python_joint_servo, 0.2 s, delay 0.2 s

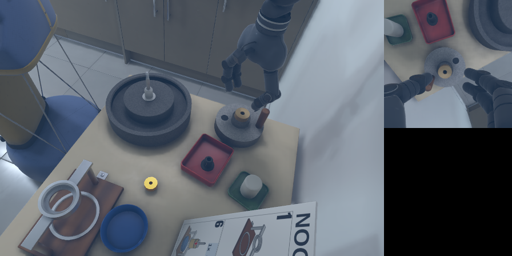R joints -44 147 33 83 -69 41 3, 855 -433 147, -2 0 -100, -57 82 1, 60, tips 0 -42 177, 15 41 178, -15 41 178. Torso joints 455. Camera 679 -870 577, 7 60 -80, 100 -2 8
arm.servo_j([-0.767, 2.564, 0.582, 1.445, -1.202, 0.708, 0.052])
arm.gripper.move(0.060)
arm.move_thumb(0.000, -0.042, 0.177)
arm.move_index(0.015, 0.041, 0.178)
arm.move_middle(-0.015, 0.041, 0.178)
torso.move(0.455)

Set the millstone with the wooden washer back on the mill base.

arm.servo_j([-0.808, 2.557, 0.609, 1.420, -1.202, 0.673, 0.046])
